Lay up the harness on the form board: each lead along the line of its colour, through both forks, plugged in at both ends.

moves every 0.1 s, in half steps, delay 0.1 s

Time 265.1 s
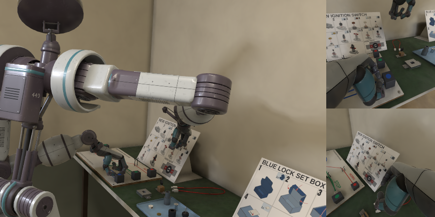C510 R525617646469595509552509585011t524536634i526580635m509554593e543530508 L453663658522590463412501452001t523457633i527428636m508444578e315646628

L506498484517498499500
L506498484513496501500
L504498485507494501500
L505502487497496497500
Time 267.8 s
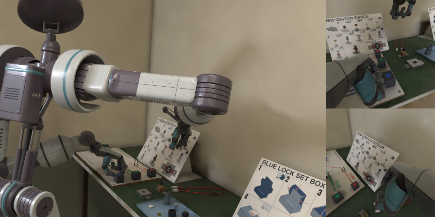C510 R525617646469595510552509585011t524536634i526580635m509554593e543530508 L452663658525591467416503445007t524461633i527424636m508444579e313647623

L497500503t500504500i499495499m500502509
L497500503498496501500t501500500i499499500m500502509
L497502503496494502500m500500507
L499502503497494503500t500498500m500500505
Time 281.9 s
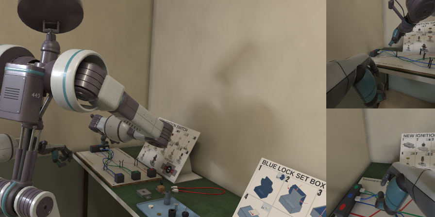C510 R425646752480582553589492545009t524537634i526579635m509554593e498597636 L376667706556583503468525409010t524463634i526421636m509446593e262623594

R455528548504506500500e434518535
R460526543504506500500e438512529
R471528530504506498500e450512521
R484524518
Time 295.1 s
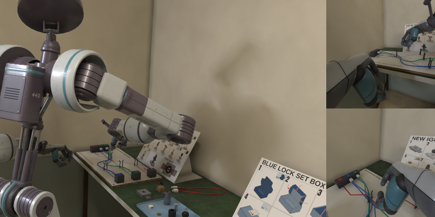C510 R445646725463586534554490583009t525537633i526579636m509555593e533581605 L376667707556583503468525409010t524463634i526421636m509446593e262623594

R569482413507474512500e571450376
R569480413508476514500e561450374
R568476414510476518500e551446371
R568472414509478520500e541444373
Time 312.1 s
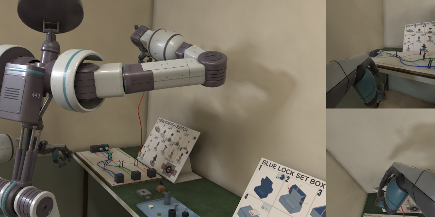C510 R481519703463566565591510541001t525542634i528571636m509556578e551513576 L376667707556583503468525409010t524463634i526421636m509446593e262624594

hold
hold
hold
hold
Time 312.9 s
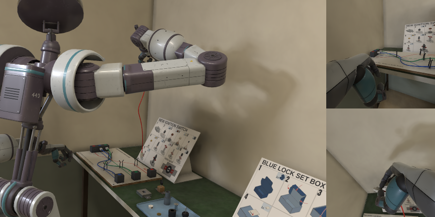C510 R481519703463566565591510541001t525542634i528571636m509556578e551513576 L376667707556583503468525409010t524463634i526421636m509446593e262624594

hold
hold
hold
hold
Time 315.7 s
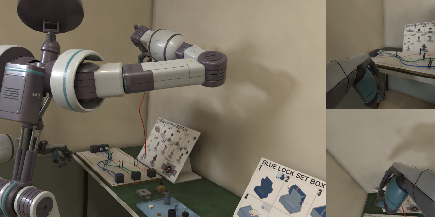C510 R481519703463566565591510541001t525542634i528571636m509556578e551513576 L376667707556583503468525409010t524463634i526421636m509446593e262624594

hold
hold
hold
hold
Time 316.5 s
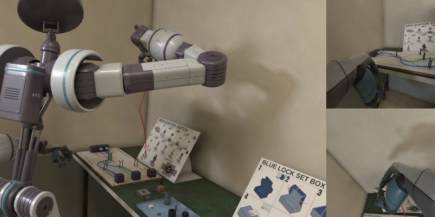C510 R481519703463566565591510541001t525542634i528571636m509556578e551513576 L376667707556583503468525409010t524463634i526421636m509446593e262624594

R508510494e504500483
R514522487
R519530483
R521532482
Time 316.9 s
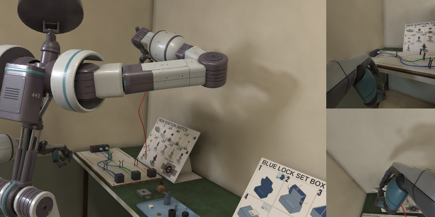C510 R484524701463566565591510541001t525542634i528571636m509556578e552515572 L376667707556583503468525409010t524463634i526421636m509446593e262624594

R518536486
R513538490
R508540494
R506542498
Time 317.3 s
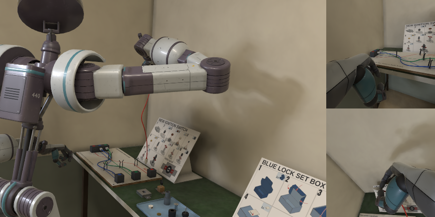C510 R486531699463566565591510541001t525542634i528571636m509556578e553519566 L376667707556583503468525409010t524463634i526421636m509446593e262624594

R502542504e503512492
R496540511
R490534517
R485534526
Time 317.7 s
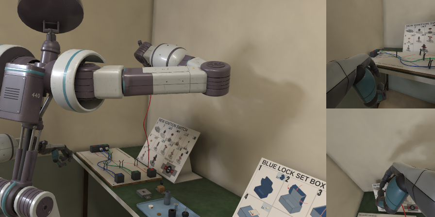C510 R486540700463566565591511541001t525542634i528571636m509556578e553522568 L376667706556583503468525409010t524463634i526421636m509446593e262624594

R482526534
R480520539
R476518541
R475516543e491500554
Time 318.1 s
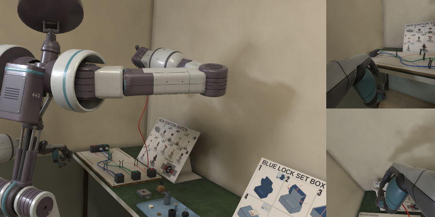C510 R481545710463566565591511541001t525542634i528571636m509556578e552524578 L376667707556583503468525409010t524463634i526421636m509446593e262624594

R475518543e490498552
R475518543t500508496
R475520543
R476522541
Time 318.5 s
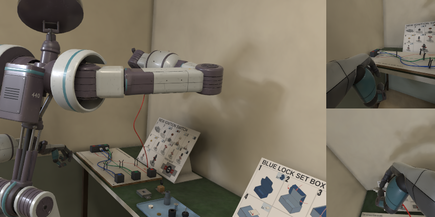C510 R475549719463567565591511541001t525543634i528571636m509556578e550524590 L376667707556583503468525409010t524463634i526421636m509446593e262624594

R477522538
R478520535
R483516531e488502533
R486514523
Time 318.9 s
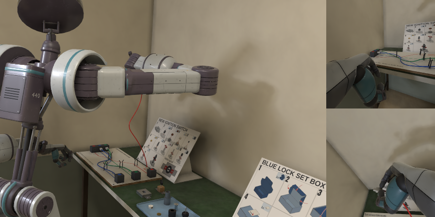C510 R471554727463566565591511541001t524543634i528571636m509556578e547526599 L376667707556583503468525409010t524463634i526421636m509446593e262624594

R492506512
hold
hold
hold
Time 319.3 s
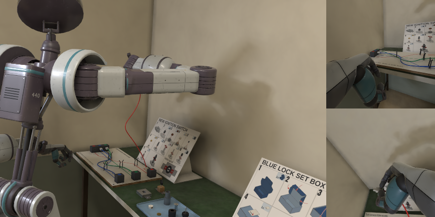C510 R471554728463566565591510541001t524543634i528571636m509556578e546526601 L376667707556583503468525409010t524463634i526421636m509446593e262624594

hold
hold
hold
hold
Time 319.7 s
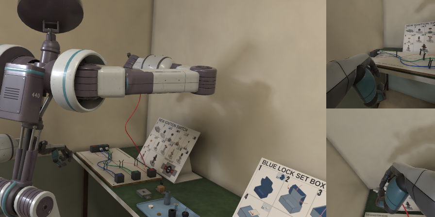C510 R470554728463566565591510541001t524543634i528571636m509556578e546526601 L376667707556583503468525409010t524463634i526421636m509446593e262624594

hold
hold
hold
hold
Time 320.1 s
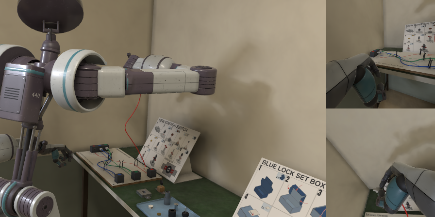C510 R471554728463566565591510541001t524543634i528571636m509556578e546526601 L376667707556583503468525409010t524463634i526421636m509446593e262624594

hold
hold
hold
hold
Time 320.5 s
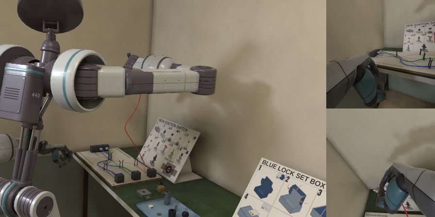C510 R471554728463566565591510541001t524543634i528571636m509556578e546526601 L376667707556583503468525409010t524463634i526421636m509446593e262624594

hold
hold
hold
hold
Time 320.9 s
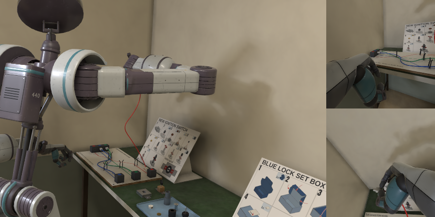C510 R471554728463566565591510541001t524543634i528571636m509556578e546526601 L376667707556583503468525409010t524463634i526421636m509446593e262624594

R509504511
R518508523500502500500
R523514534500504500500
R524516540500506500500e495506518
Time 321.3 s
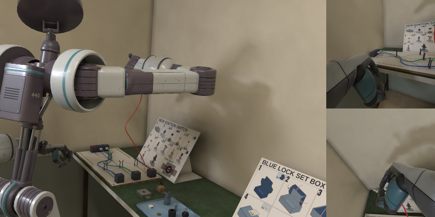C510 R474556732464566566591510540001t524543634i528571636m509556578e546528602 L376667707556583503468525409010t524463634i526421636m509446593e262624594

R522520541e492506521
R517522539500504500500e492508521
R512522538502504499500e489510524
R509522535502504499500i501492495e487510525
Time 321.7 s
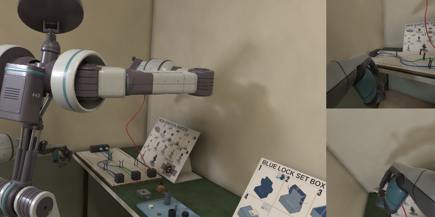C510 R478560741466566567592511537001t524543634i528571636m509556578e544529607 L376667707556583503468525409010t524463634i526421636m509446593e262624594

R505520531500504500500t502509496i501491495
R501514523t502508496i501492495
R501508513
hold
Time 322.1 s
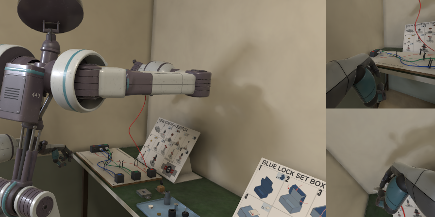C510 R478564746467566567593511535001t525542634i527571636m509556578e542531611 L376667707556583503468525409010t524463634i526421636m509446593e262624594

R501500497502502499500
hold
R500500500
hold
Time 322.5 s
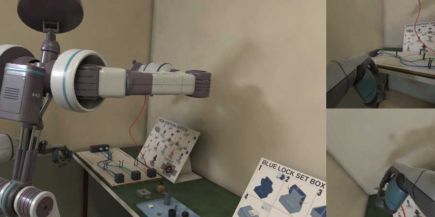C510 R479563746468566568593510535001t525542634i527571636m509556578e542531611 L376667707556583503468525409010t524463634i526421636m509446593e262624594

hold
hold
hold
hold
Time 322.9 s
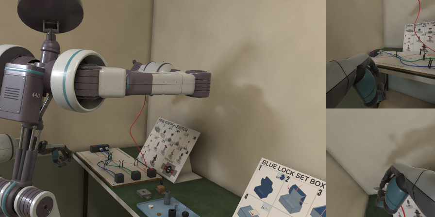C510 R479563746468566568593510535001t525542634i527571636m509556578e542531611 L376667707556583503468525409010t524463634i526421636m509446593e262624594

hold
hold
hold
hold
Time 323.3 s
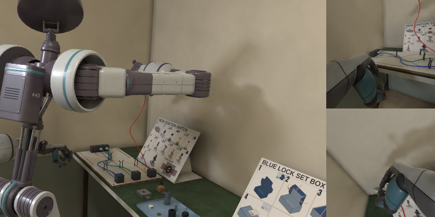C510 R479563746468566568593510535001t525542634i527571636m509556578e542531611 L376667707556583503468525409010t524463634i526421636m509446593e262624594

hold
hold
hold
hold
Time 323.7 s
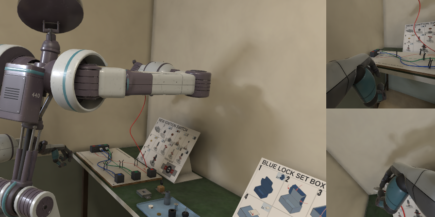C510 R479563746468566568593510535001t525542634i527571636m509556578e542531611 L376667707556583503468525409010t524463634i526421636m509446593e262624594

hold
hold
hold
hold
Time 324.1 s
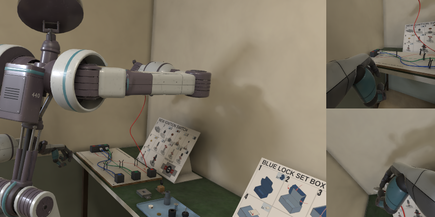C510 R479563746468566568593510535001t525542634i527571636m509556578e542531611 L376667707556583503468525409010t524463634i526421636m509446593e262624594

hold
hold
hold
R498502501
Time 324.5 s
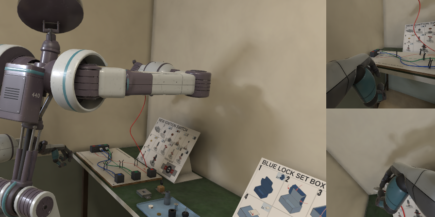C510 R479563746468566568593510535001t525542634i527571636m509556578e542531611 L376667707556583503468525409010t524463634i526421636m509446593e262624594

R487506501498498501500
R474512500498496501500
R464518502500496500500
R459524505500494500500e490508522
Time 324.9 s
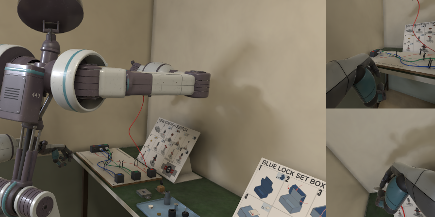C510 R474566746466566567592511536001t525542634i527571636m509556578e541533613 L376667707556583503468525409010t524463634i526421636m509446593e262624594

R459526507500494500500e488508523
R463524510500494500500e487512521
R471520508e490510517
R481518506500496500500
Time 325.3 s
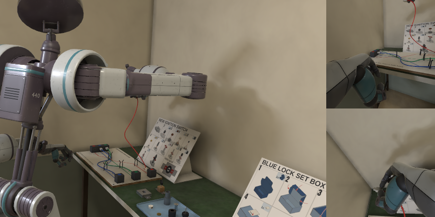C510 R465572748463567565591511540001t525542634i527571636m509556578e538535618 L376667707556583503468525409010t524463634i526421636m509446593e262624594

R488512503
hold
hold
hold
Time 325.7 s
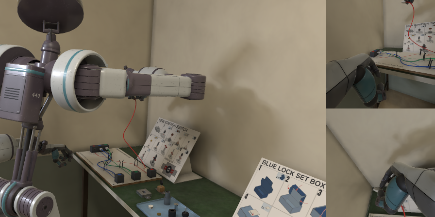C510 R464573748463566565590510541001t525542634i527571636m509556578e538536619 L376667707556583503468525409010t524463634i526421636m509446593e262624594

hold
hold
hold
hold
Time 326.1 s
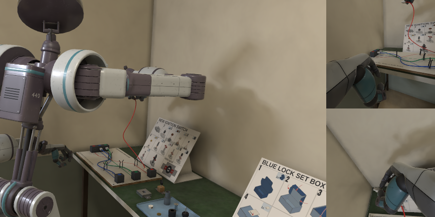C510 R464573748463566565590511541001t525542634i527571636m509556578e538536619 L376667707556583503468525409010t524463634i526421636m509446593e262624594

hold
hold
hold
hold
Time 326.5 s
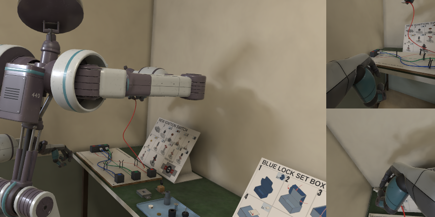C510 R464573748463566565590511541001t525542634i527571636m509556578e538536619 L376667707556583503468525409010t524463634i526421636m509446593e262624594

hold
hold
hold
hold
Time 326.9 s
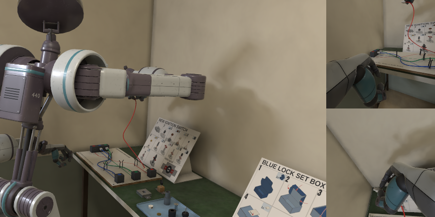C510 R464573748463566565590511541001t525542634i527571636m509556578e538536619 L376667707556583503468525409010t524463634i526421636m509446593e262624594

hold
R493512509
R485524520501500497500
R479532527
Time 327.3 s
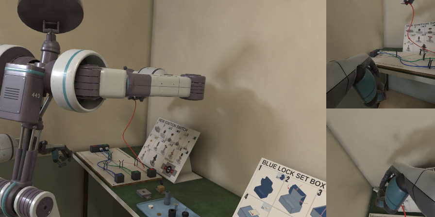C510 R463575750463567565590510541001t525542634i527571636m509556578e536537621 L376667706556583503468525409010t524463634i526421636m509446593e262624594

R478532529503502497500e479514531
R477534527e477514532
R477534527503500497500e478518529
R476534526503498497500e478520529
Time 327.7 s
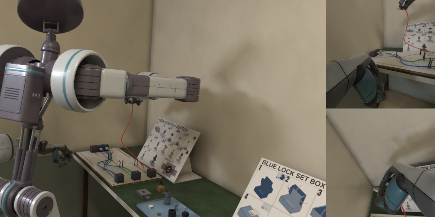C510 R457583757465566566591507541001t525542634i527571636m509556578e532541628 L376667707556583503468525409010t524463634i526421636m509446593e262624594

R474534526503498497500e477520527
R472534527503496497500e477520527
R470532526503496497500e476520526
R465532519501496497500e475522524
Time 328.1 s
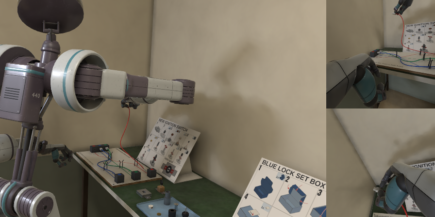C510 R451591763465566566590504544001t525542634i527571636m509556578e526545634 L376667707556583503468525409010t524463634i526421636m509446593e262624594

R459528516504494498500t500508497e477518523
R456528508504492498500
R451530503503490497500t500509496
R451518502503490497500t501508496i501492496
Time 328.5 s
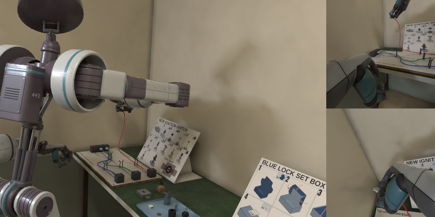C510 R442596765462566565587502549001t524542634i527571636m509556578e522550638 L376667707556583503468525409010t524463634i526421636m509446593e262624594

R446520497502490499500e479512518
R447522492502490499500e481510517
R446518491504490498500e482512514
R447518488504490498500e482514514
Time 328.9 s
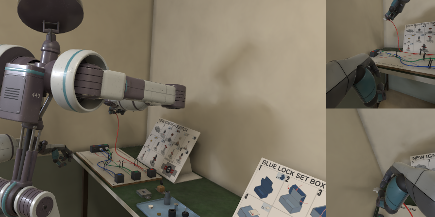C510 R429601763458565563583499556001t524542634i527571636m509556578e517552642 L376667707556583503468525409010t524463634i526421636m509446593e262624594

R450514485502492499500
R452512484501492497500
R453510483503492497500
R461510484501494497500
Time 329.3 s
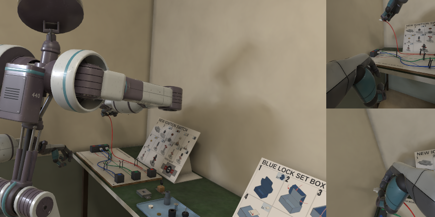C510 R420603761456565562580497560001t524542634i527571636m509556578e514555645 L376667707556583503468525409010t524463634i526421636m509446593e262624594

R470508487500494500500e489502509
R482502495
hold
hold
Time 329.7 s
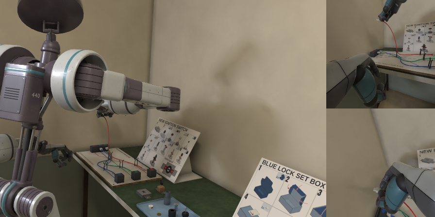C510 R415604759454565561578497562001t524542634i527571636m509556578e513556646 L376667707556583503468525409010t524463634i526421636m509446593e262624594

hold
hold
hold
R503508512502502499500
R508516525
